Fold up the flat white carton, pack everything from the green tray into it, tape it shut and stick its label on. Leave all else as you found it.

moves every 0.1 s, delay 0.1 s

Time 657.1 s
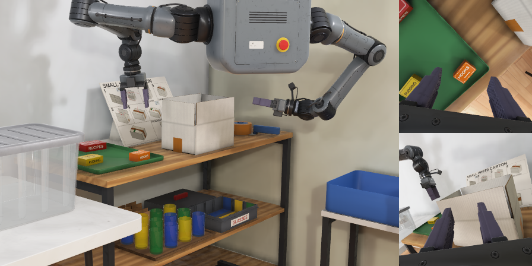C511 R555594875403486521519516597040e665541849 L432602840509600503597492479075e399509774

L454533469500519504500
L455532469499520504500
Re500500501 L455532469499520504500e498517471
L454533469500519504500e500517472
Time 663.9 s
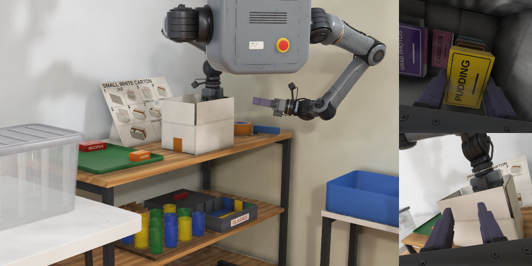C511 R555594875403486521519516597040e665541849 L514622902500600500564500577056e477524845

L499506500
hold
hold
hold
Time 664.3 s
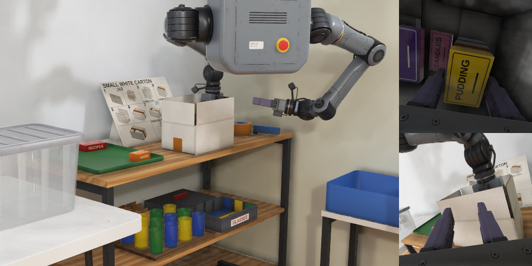C511 R555594876403486521519516597040e665541849 L514624902500600500564500577065e477525845

L500496500
L500479500
L500459501501500499500
L500444503505500495500
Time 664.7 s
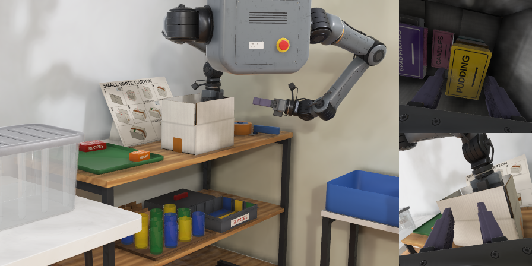C511 R555594875403486521519516597040e665541849 L514615902501600501564499577065e474519845

L500438502509500492522
L494438499512498490500e444467484
L486445496512496490500e441473478
L466467487506491493500
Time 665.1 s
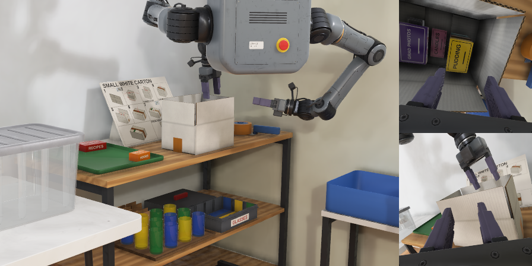C511 R555594876403486521519516597040e665541849 L511588902513597518560478577070e451505838

L448490479500486497500
L440501475497485499500
L439503474496485500500
L439503474496485500500e460501467
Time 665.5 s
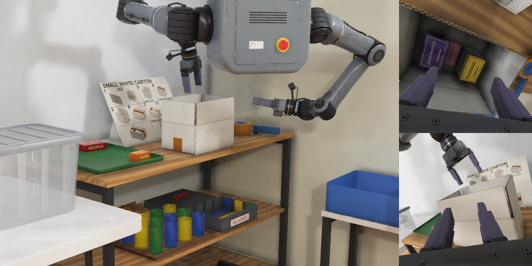C511 R555594875403486521519516597040e665541849 L486586891512597519541478588087e429506825

L439503475496485500500e464497465
L439503475497484500500e468491463
L440503474497484500500e471493462
L439503475496485500500e474499463
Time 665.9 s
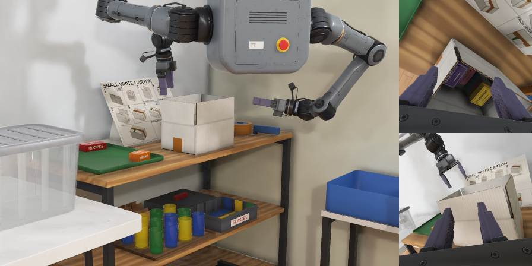C511 R555594876403486521519516597040e665541850 L459587880508598517518482597087e414503808

L439504476496485500500e478503465
L439510479496483500500e482506469
L441517483496482500500e487509476
L442525489496481500500e491512484
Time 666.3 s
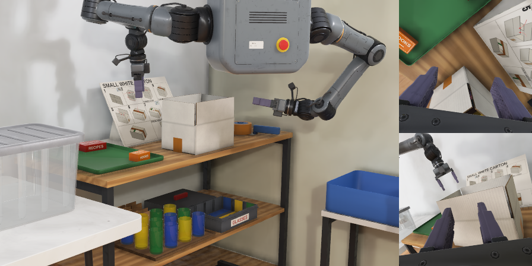C511 R555594875403486521519516597040e665541849 L432591870505599513493488599087e406506794

L444532495496479500500e496514495
L446536498496479500500
L447537500496479501500
L447538500496479501500
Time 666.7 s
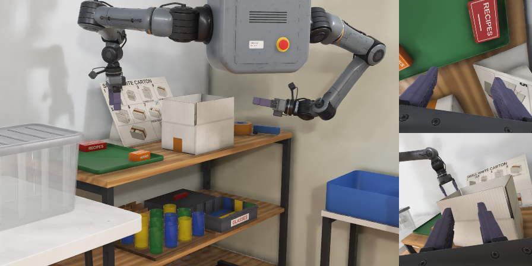C511 R555594876403486521519516597040e664541850 L408606869502600507462494592087e405513795

L448538500496479500500
L450536500496480500500
L453534501496482501500
L469523501498488501500
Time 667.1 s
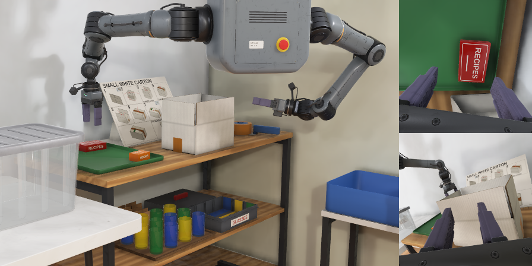C511 R555594875403486521519516597040e664541850 L385623868501600500436500577087e411523805

L489509501500495501500
hold
hold
hold
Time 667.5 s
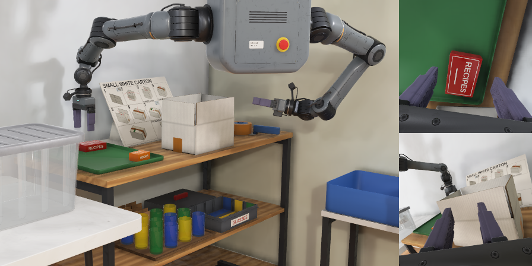C511 R555594875403486521519516597040e664541850 L382625868500600500432500574087e412526807

hold
hold
L501501501
hold
hold
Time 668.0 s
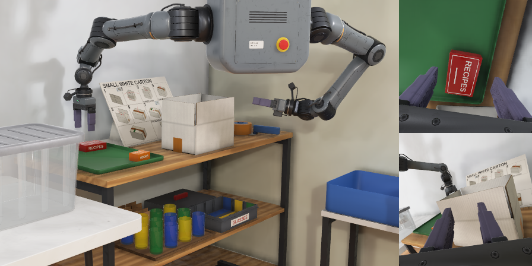C511 R555594876403486521519516597040e664541850 L382625869500600500433500574087e413526807

hold
L513522511
L524544520
L521548515
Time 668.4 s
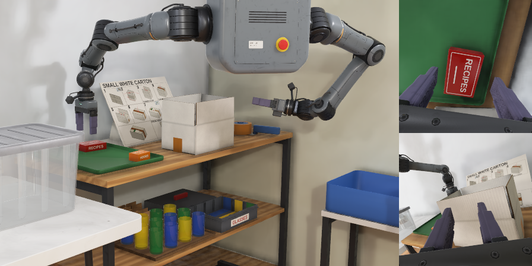C511 R555594875403486521519516597040e664541850 L387634873500600500433500574087e418532813

L508538505500500500477
L498520500
L499506500
hold
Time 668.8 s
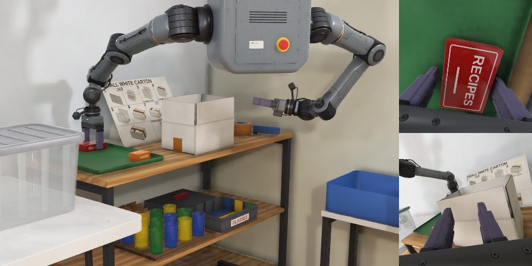C511 R555594876403486521519516597040e664541850 L389645874500600500433500574077e425540818

hold
hold
L500498498
L503482492
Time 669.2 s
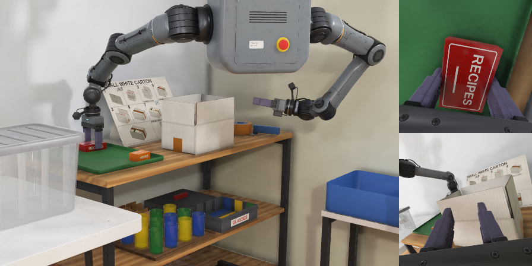C511 R555594876403486521519516597040e664541850 L390645874500600500433500574070e424540817

L506464485
L511454482501503500500
L522455482501509499500
L533457484502514499500
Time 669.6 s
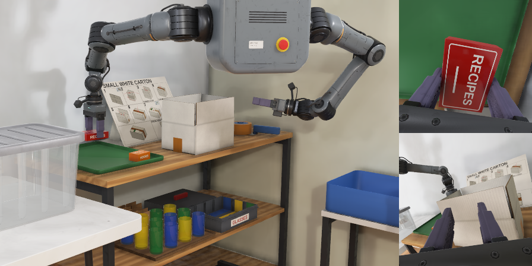C511 R555594875403486521519516597040e664541850 L395627867500600502437499578070e408526800

L541459485503519500500
L546460486504523500500
L549461486505524499500
L550462487505524499500
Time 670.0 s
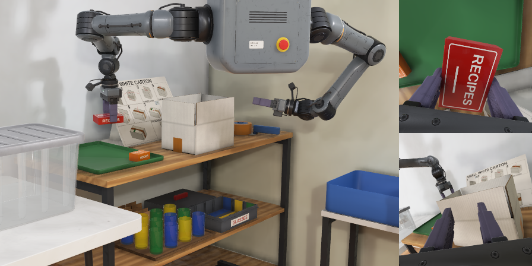C511 R555594876403486521519516597040e664541850 L415609861501600509465492593070e402518786

L549462487504525500500e495484485
L550462488504525500500e498483491
L552464491504524500500e500483498
L555470497504524500500e505478511
